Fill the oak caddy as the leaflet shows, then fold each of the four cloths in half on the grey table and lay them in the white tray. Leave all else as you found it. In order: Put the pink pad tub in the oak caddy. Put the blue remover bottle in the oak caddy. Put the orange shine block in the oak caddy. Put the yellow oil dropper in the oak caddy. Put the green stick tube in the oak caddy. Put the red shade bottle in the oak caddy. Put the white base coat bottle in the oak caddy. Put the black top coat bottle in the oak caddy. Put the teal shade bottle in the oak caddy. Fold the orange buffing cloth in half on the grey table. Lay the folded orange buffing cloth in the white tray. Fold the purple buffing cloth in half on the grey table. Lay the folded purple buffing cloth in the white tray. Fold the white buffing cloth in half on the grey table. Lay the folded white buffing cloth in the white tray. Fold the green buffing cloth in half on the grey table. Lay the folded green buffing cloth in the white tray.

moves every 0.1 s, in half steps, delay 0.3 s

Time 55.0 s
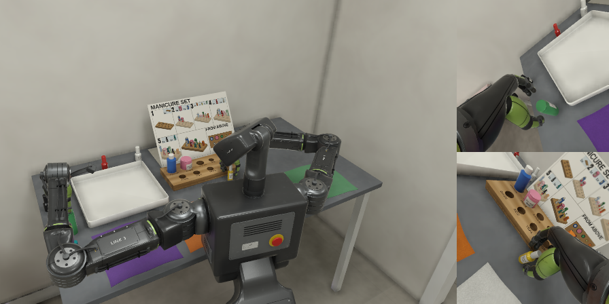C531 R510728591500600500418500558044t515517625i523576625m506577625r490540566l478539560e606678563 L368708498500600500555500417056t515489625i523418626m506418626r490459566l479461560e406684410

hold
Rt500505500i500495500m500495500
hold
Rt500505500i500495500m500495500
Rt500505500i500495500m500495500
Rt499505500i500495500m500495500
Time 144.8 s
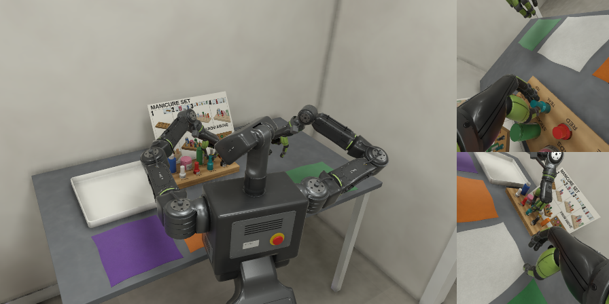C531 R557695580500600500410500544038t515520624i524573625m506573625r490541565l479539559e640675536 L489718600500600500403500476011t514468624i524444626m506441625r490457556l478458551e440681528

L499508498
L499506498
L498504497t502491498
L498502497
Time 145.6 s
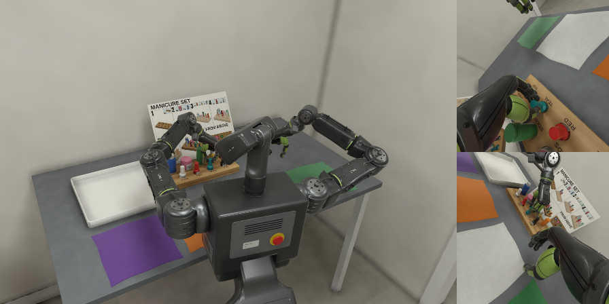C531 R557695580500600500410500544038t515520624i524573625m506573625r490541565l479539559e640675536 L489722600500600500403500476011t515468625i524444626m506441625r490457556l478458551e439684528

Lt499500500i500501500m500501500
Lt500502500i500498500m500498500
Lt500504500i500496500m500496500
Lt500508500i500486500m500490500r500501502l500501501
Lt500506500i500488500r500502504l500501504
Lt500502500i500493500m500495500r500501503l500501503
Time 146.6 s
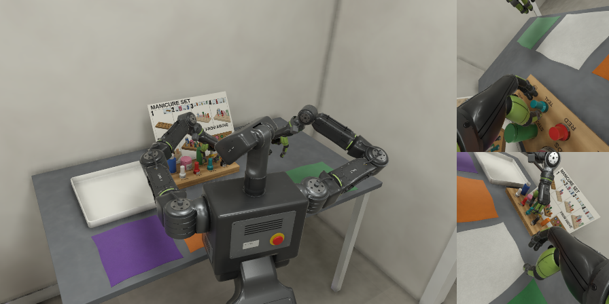C531 R557695580500600500410500544038t515520624i524573625m506573625r490541565l479539559e640675536 L489722600500600500403500476031t515476625i524431626m506431625r490459560l478460554e439684528

Lr500500502
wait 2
Rt500502500m500499500 L501478497
Rt501507499i499497500m500497499r500500499l500500499 L500454496
Rt500502500i500499500m500499500r500500501l500501500 L499430494
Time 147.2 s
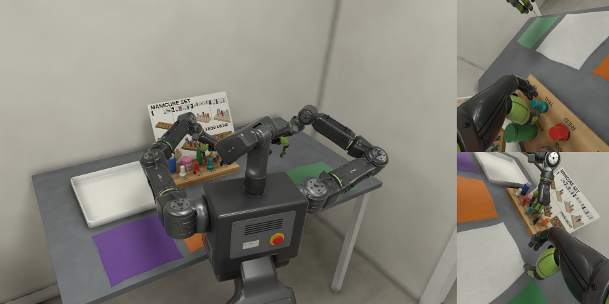C531 R557695580500600500410500544038t515520624i524573625m506573625r490541565l479539559e640675536 L489722600500600500403500476030t515475625i524431626m506431625r490460566l479461559e439684528

Rt500506499i500497500m500497500r500500499l500500499 L495420491500498500500e502452496
Rt500501500i500499500m500500501r500500501l500500501 L487432477500488500500
Rt500506499i500497499m500497499r500500499l500500499 L476454466500476500500
Rt500500501i500499500m500499500r500500501l501500500 L470476460501470497500
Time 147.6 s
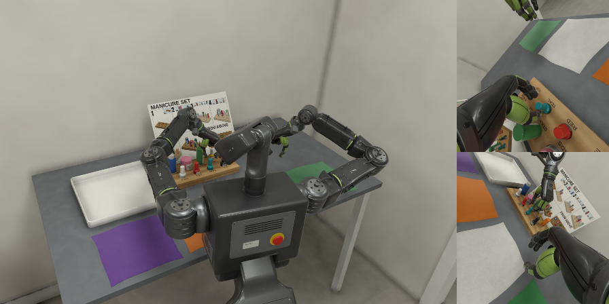C531 R557695580500600500410500544032t515524624i523571625m506571625r490541565l479539559e640675536 L489713600500600500403500476030t515475625i524431626m506431625r490460566l479461559e440679528

Rt500505499i500497500m500496499r500500499l501500499 L469488458501468497500
Rt500499500i500501500m500500501r500500501l500500501 L470494455500468500500
Rt500496501i500500501l500500501 L471492457500468500500
L471492457499468498500
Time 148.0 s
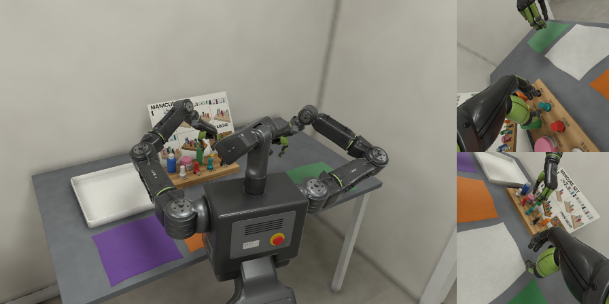C531 R557695580500600500410500544026t515528624i524569625m506569625r490541565l479539559e640675536 L485703594500600500407500462030t515475625i524431626m506431625r490460566l479461559e430674523

L471494457499468498500e454486453
Rt500499500 L471494457500468500500
R496498498 L471492457500468500500
R484498496500506500500 L472492459500468500500
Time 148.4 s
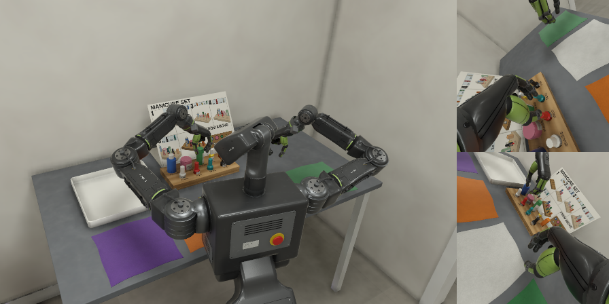C531 R557695580500600500410500544029t515525625i524569626m506569625r490541566l479539560e640675536 L479702585500600500419500441030t515475625i524431626m506431625r490460566l479461559e417673513

R471502494500512500500 L473494460499468498500
R456506491502516499500 L479496464499468498500
R444508491502520499500 L484498465500468500500
R438508489500522500500 L488498468500468500500
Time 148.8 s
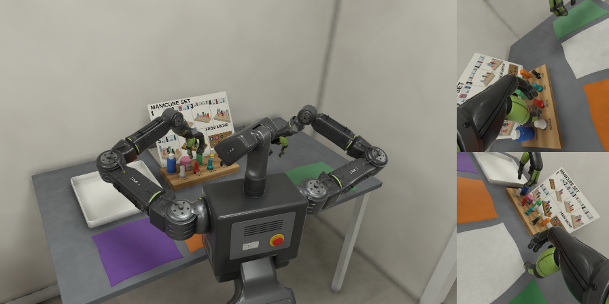C531 R555695579500600500411500546030t515524625i524569626m506569625r490541566l479539560e639675536 L473701576500600500436500423030t515475625i524431626m506431625r490460566l479461559e409670502

R440508488500522500500 L488498468500468500500
R441508490502522499500e458472536 L490500467500468500500
R441506490502522499500e452470537 L490498467500468500500
R438506489502524499500 L490498467498468501500
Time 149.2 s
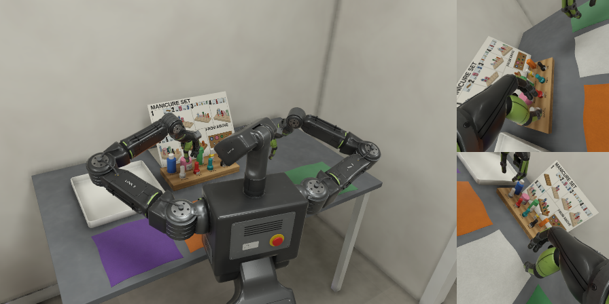C531 R544697578500600499418500558030t515524625i524569626m506569625r490541566l479539560e634673543 L469700569501600501456501410030t515475625i524431626m506431625r490460566l479461559e404668495

R441508490500524500500 L491500468500468500500
R447508492501520502500 L493500472500472500500
R456506491501516502500 L492498474500476500500e498486489
R465504492500512500500 L493498481500482500500e499488491
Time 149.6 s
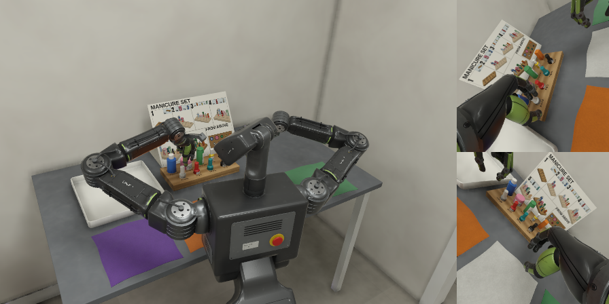C531 R531699576501600500429501571030t515524625i524569626m506569625r490541566l479539560e623667551 L467701562500600500479500402030t515475625i524431626m506431625r490460566l479461559e402666491

R476500495502510499500 L496498486500488500500e501490495
R488500495 L499498491498494501500e500498500
Le501498502
hold
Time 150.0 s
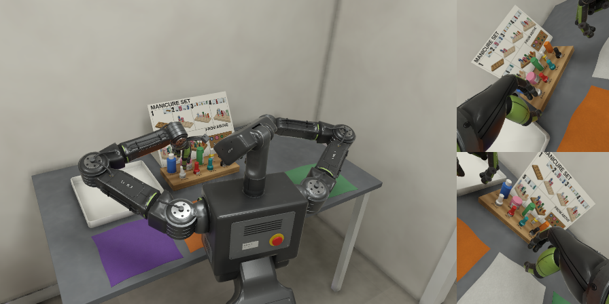C531 R521701575500600500439500579030t515524625i524569626m506569625r490541566l479539560e613664557 L465701557500600501497501400030t515475625i524431626m506431625r490460566l479461559e402664488

R502498499 L502498499500500500500
hold
hold
R501496497
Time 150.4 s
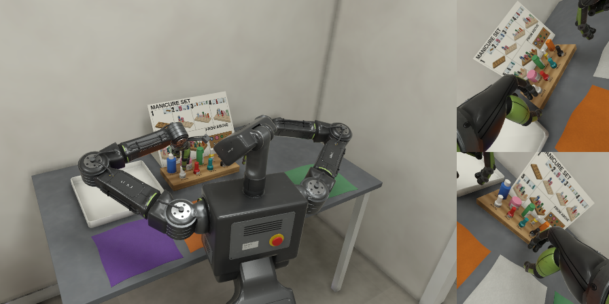C531 R520701574501600500441500581030t515524625i524569626m506569625r490541566l479539560e611663558 L465701556500600500500500400030t515475625i524431626m506431625r490460566l479461559e402663488

R500496496 L503500498
hold
R501498497
hold
hold
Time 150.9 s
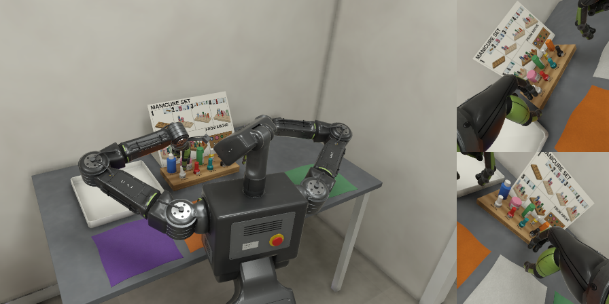C531 R519701574501600500441500581030t515524625i524569626m506569625r490541566l479539560e611663558 L465701556500600500500500400030t515475625i524431626m506431625r490460566l479461559e402663488

B497500501
B488500506
B476499513
B463498519
B452497523
B444497527
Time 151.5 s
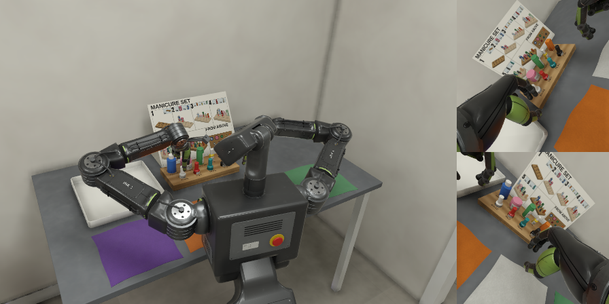C531 R519701573501600500440501580030t515524625i524569626m506569625r490541566l479539560e611663557 L465702555500600500501500400030t515475625i524431626m506431625r490460566l479461559e402663486

B439496530
B437496532
B438496532
B441496530
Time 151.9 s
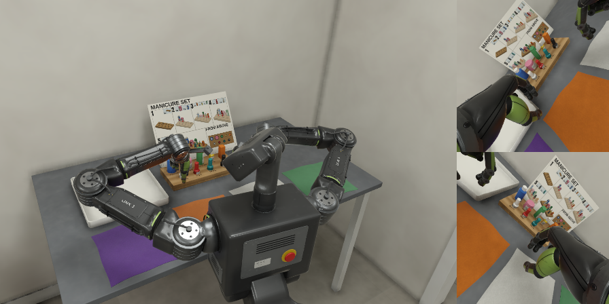C531 R520700553500600500435500576030t515524625i524569626m506569625r490541566l479539560e612663544 L467701531500600500507500400030t515475625i524431626m506431625r490460566l479461559e408663459

B447497526
B455498522
B466498517
B479499511
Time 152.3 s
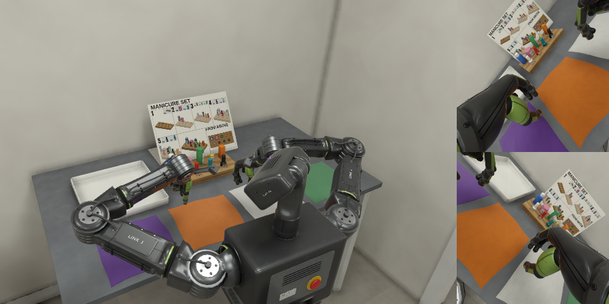C531 R521700527500600501428500569030t515524625i524569626m506569625r490541566l479539560e614663528 L471701501500600500517500401030t515475625i524431626m506431625r490460566l479461559e420663424

B491500504
hold
hold
hold
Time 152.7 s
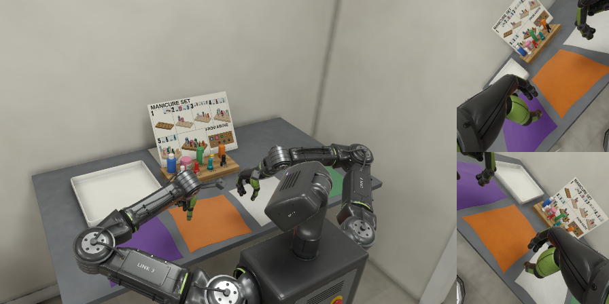C531 R524700512500600501424499566030t515524625i524569626m506569625r490541566l479539560e616663518 L475701483500600501522501402030t515475625i524431626m506431625r490460566l479461559e428663404

hold
hold
R501512495500502500500t500504499i500496499m500498499 L506514499t500495499i500503499m500502499
R500532496500506500500t500509499i500494499m500496499r500500498l500500498 L506532503t501491498i499505499m500504499r500500498l500500499
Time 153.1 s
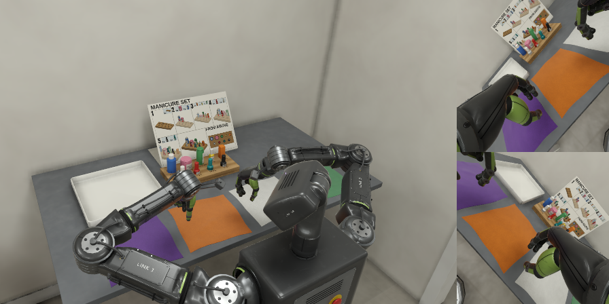C531 R524701513501600500424500566030t515524625i524569626m506569625r490541566l479539560e616663518 L475701484500600500522500402030t515475625i524431626m506431625r490460566l479461559e428663403

R499550491500508500500t500503499i500497499m500498499r500499500l500500499 L510550506t500496499i500502499m500501499r500500499l500500501
R500558488500510500500t501506499i500497499m500497499r500500499l500500499 L514560504t501494499i500503500m500502500r500500499l500500499
R500562488500510500500t500497501i500502501m500500501r500500501l500500501 L515566503t500504501i500499501m500500501r500500501l501500501
R500562488501510502500i500502501 L515564505
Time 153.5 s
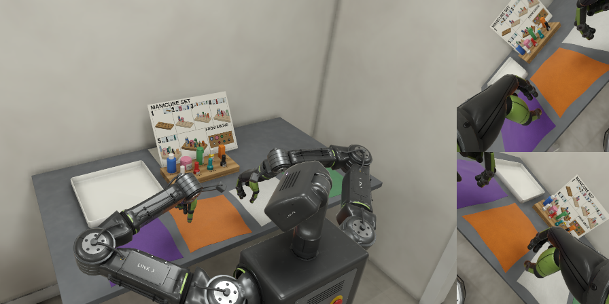C531 R524703512501600500425500566026t515526624i524567625m506568625r490541566l479539560e616664518 L475704483500600500522500402026t515473624i524433625m506432625r490460566l479461559e428665404

R500562488501510502500 L515566505e502526520
R501562490500508500500e485524506 L514564504
R500556493500506500500e490522506 L510560501
R500548493500504500500 L507552500
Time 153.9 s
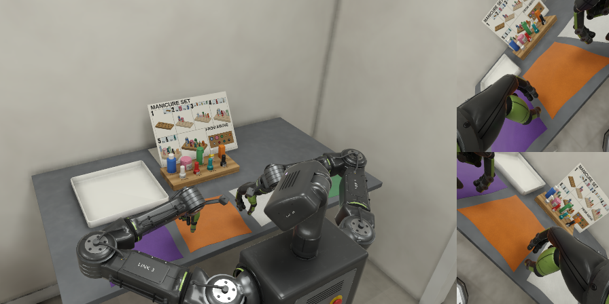C531 R524718510500600500431500572022t515529624i524566626m506566625r490540566l478539559e614670520 L478719485500600500522500402022t515471624i524434626m506433625r490460566l479461559e428671408

R500536496 L502538499
R502526499 L502524499
R502512499 L501512497
hold
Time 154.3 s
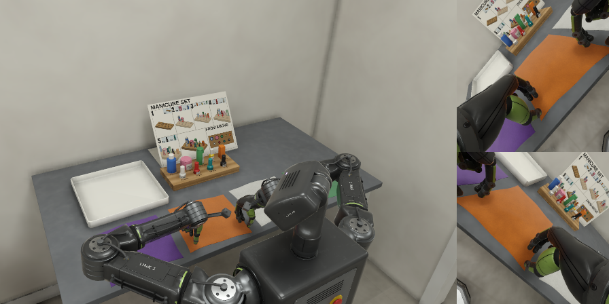C531 R523730509500600500435500576023t515528625i524566626m506566626r490540566l478539559e611675521 L481732486500600500522500402024t515473624i523434626m506433625r490460566l479461560e428677411

hold
hold
L500498500
R500498500
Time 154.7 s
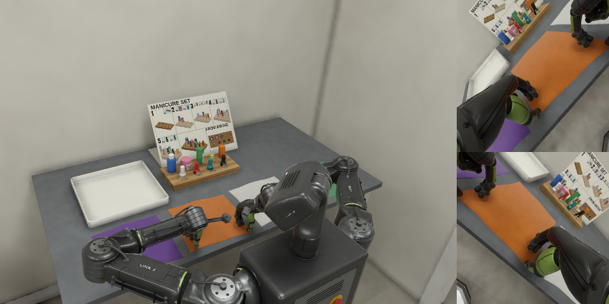C531 R524734509500600500435500576023t515528625i524566626m506566626r490540566l478539559e611678521 L481736486500600500522500402024t515473624i523434626m506433625r490460566l479461560e428679411

R498502504 L499502503
R497506506 L498506504
R498508504 L498508504
R499506503 L498506501
R500506500 L500504500
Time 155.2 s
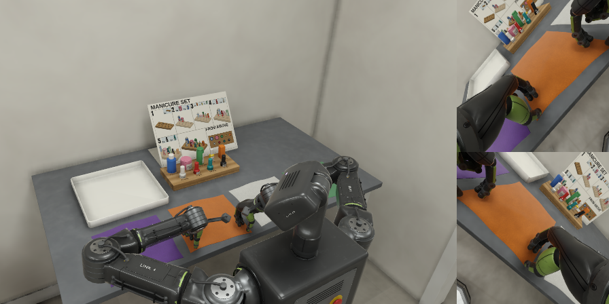C531 R523734509500600500435500576023t515528625i524566626m506566626r490540566l478539559e610678521 L480736486500600500522500402024t515473624i523434626m506433625r490460566l479461560e428679411

R502504499 L500504500
L502502499
hold
hold
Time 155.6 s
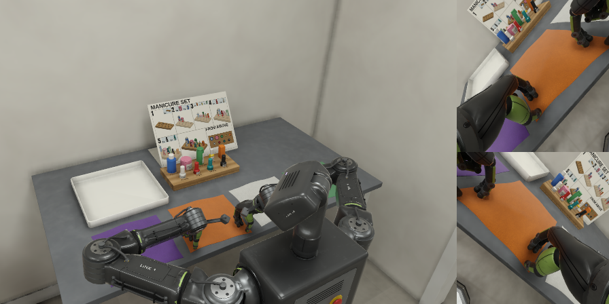C531 R523736510500600500435500576023t515528625i524566626m506566626r490540566l478539559e610679521 L480737487500600500522500402024t515473624i523434626m506433625r490460566l479461560e428680411

hold
R502500499 L501500497
Rm501501500
R502502499 L502502499
Lt499501500
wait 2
Rt500506500i500494500m500495500 Lt500496500i500506500m500505500
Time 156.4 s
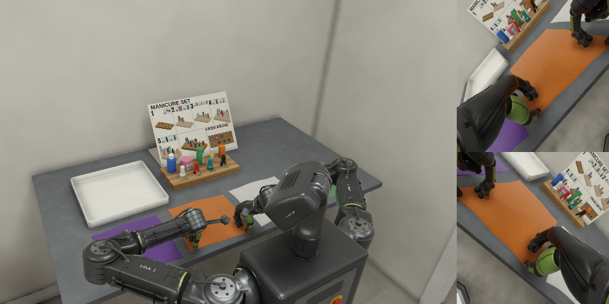C531 R523736510500600500435500576023t515528625i524566626m507566625r490540566l478539559e610679521 L480738487500600500522500402024t515472624i523434626m506434625r490460566l479461560e428681411

hold
Ri500493500m499495500 Lt500495500i500507500m500505500
Rt500506500i500497499m499495500 L501502497t500495500i500503499m500505500
Rt500505500m500495500 Lt500495500m500505500
R501502495t500505500m500495500 Lt500495500m500506500
R501502497500500500500t500506500m500495500 Lt500495500m500506500
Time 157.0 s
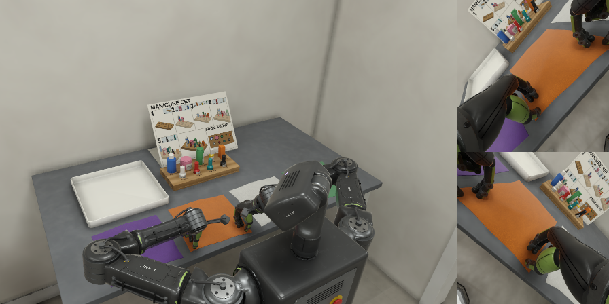C531 R523736511500600501435499576015t515533625i524563626m507562625r490540566l478539559e610679521 L480738487500600501522501403017t515470624i524436627m506438625r490460566l479461560e428681411

Rt500506500m500494500 Lt500494500m500506500
Rt500508499m500494500 Lt500494500m500502499
Rt500503499m500494500 Lt500494500
R500502500m500494499 Lt500493500
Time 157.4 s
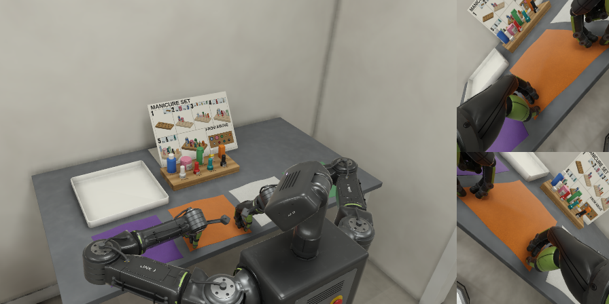C531 R523736510500600500435500576007t515537625i524561625m506556626r490540566l478539559e610679521 L480738487500600501522500402010t515466625i523439625m506443626r490460566l479461560e428681411

Rt501514495i499495499m500496497r500500499l501500499 L501502497t500493499
R500502500t503525490i498490496m499493494r500500497l501500497 Lt501493499
Rt504532485i498487495m498490492 Lt502488495i499505498m499506497r500500499l500500499
Rt503526487r500500497l501500497 Lt503478490i499510497m499510495r500500497l500500497
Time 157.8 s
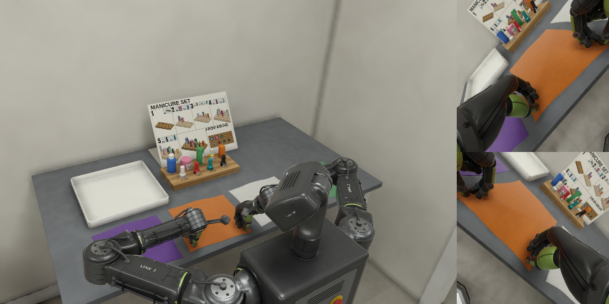C531 R523736510500600500435500576002t515538625i524561625m506549626r490540566l478539559e610679521 L480738487500600500522500402003t514459625i523439625m506445626r490460566l479461560e428681411

Rm498489494r500500497l501501498 Lt504470486i498515495m499515493
Rl501501498 Lt503474488r500500497l501500497
Rr500500497l500500498 Lr500500497l501499497
Rt501521489l500500498
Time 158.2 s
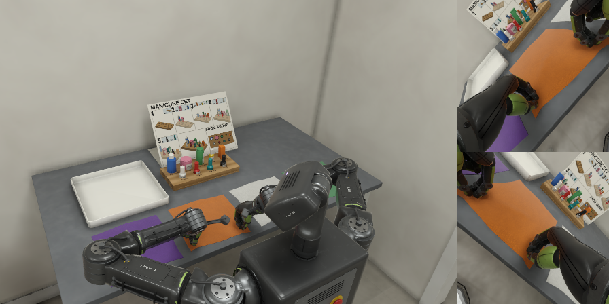C531 R523737510500600500435500576000t518548623i524556624m508548623r490540563l479539556e610680521 L480738487500600500522500402000t516452623i523442624m506447624r490460565l479461558e428681411

Rr500501497l500500498 Lr500500497l500500498
Rm500496498l500501498 Lt501475487i497513495m497513493l500500498
R502494499m500497498r500501498 L502494499r500499497l500500498
R500486500r499501498l500501499 L500488500l500499498
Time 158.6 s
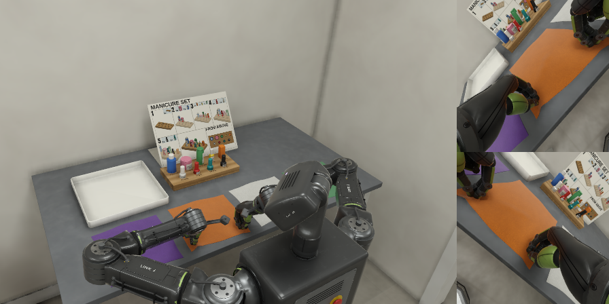C531 R523737510500600500435500576000t517550622i524557624m505543621r490540560l479540554e610680521 L480738487500600500522500402000t518450624i524443625m508449624r490460561l479460555e428681411

R498480501l500501499 L499480503m500509495r500499498
R499478503t503512493r499501499 L498478501r500499498l500499499
R499478503r500502499 L499476503l500499499
R498478504t503509495i498492497m501500500l500501499 L499476503t503484492i498512496m501501500r499499499l500499499
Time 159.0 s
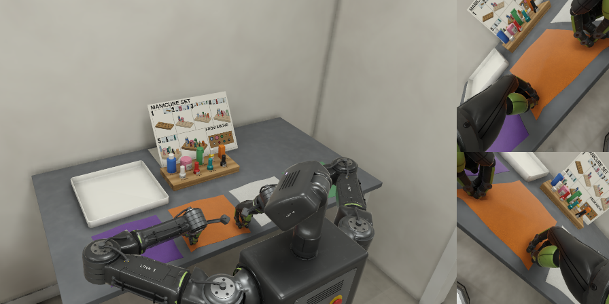C531 R523736510500600500435500576000t515557619i524557624m504541620r490541557l479541552e610679521 L480738487500600500522500402000t516448623i523442625m505454623r490459558l479460552e428681411

R498482504t502501500i498496499m501503502r500501498l500501498 L499482503t503488492r499499500l500499500
Rt500492503i499501501m501506504r500501498 Lt502491494i498511496m501500500
Rt499489503i500502501m501508504r500501500l500499500 L500496500r500499499l500499499
R501498497t498490503m500508504r500499503l501499502 Lt499499498i499506498m500496502r500499498l500499498
